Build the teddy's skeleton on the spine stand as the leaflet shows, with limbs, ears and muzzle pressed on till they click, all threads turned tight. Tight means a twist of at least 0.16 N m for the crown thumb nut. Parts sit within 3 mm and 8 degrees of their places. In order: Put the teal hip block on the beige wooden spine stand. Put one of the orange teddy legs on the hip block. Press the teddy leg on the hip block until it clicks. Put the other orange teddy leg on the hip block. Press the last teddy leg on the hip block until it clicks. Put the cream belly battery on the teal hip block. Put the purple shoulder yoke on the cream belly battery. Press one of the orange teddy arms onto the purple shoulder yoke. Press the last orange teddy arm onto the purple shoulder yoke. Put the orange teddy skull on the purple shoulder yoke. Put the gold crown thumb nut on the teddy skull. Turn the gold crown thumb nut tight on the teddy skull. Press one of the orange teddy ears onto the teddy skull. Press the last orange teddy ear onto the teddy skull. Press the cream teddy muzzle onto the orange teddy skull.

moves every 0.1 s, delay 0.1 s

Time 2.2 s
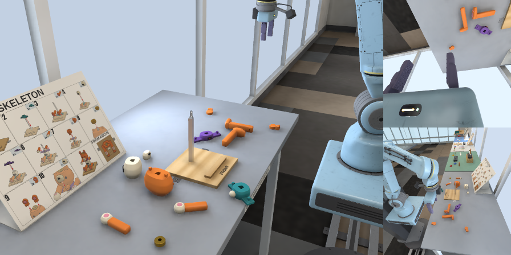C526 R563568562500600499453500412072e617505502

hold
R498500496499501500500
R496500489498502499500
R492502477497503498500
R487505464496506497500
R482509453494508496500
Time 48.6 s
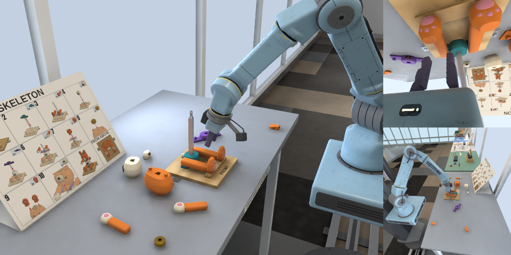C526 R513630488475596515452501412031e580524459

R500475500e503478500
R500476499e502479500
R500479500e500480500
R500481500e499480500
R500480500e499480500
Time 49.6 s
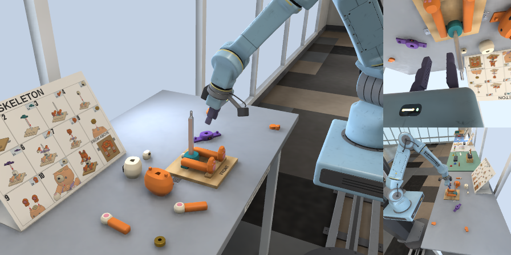C526 R513613488475596515452501412031e580506459

hold
hold
R499494500499502500540
R497486500498505501540
R493476499497511503538
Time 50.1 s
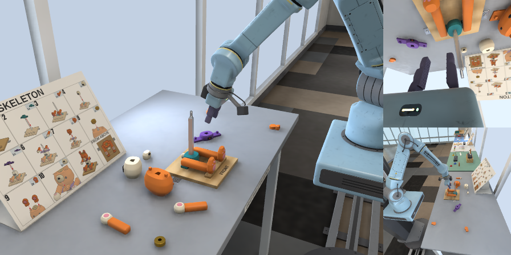C526 R512610488474596514449499414045e581505459

R489467498495518505500
R484465497492528508500
R479468497488536510500
R475480495486539511500
R475492496485540511500e490519478
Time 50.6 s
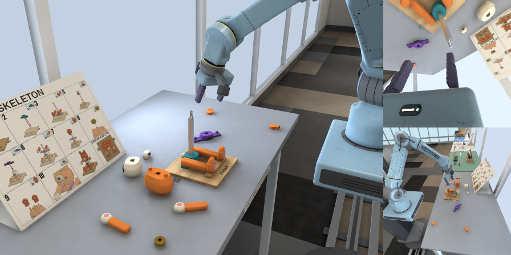C526 R502594487468594514413477456072e585506452

R475501496484541511500e486523478
R474507495484541511500
R475510497483540511500
R475510496482540512500
R476509497481539512500
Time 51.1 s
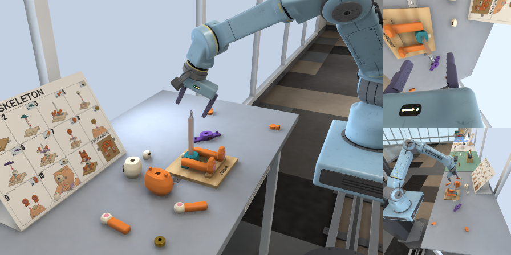C526 R489597485459590514418457538072e576520440

R475510496480539511500
R475513496479538511500
R475516496479538511500
R476524497478537511500
R477533497478535511500e482540490
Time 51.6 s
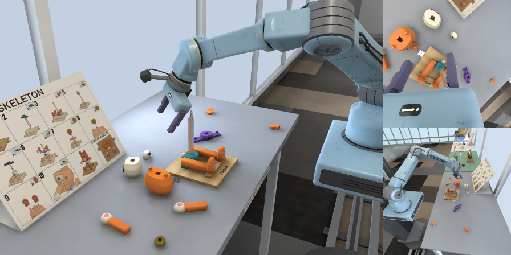C526 R475605482450586513477472593072e567537434

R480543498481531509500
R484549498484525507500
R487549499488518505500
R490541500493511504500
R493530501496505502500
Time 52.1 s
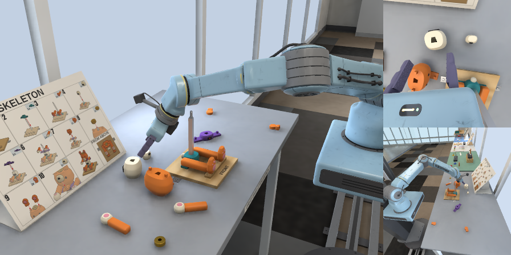C526 R466628482445582513521498598072e558558432

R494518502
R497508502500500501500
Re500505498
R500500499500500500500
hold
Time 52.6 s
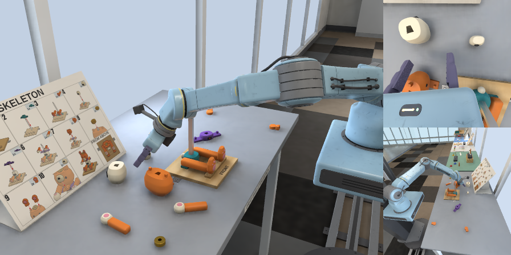C526 R465633482444582513522500597072e557562432

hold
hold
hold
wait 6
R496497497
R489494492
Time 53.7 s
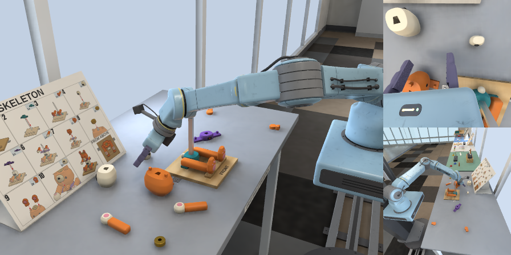C526 R464633482444582513522500597072e557562433

R479492484500501500500
R472492479500502500500
R470496478500502500500
R474503482500502500500
R482508490
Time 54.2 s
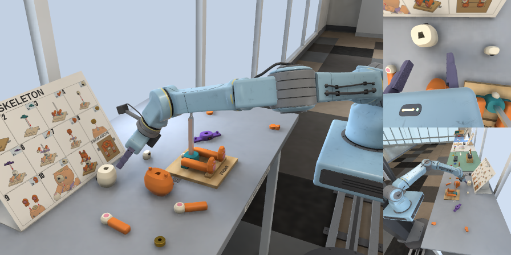C526 R452630473445582514525500597072e553570436

R490510497
R495506501
R498502501
hold
hold
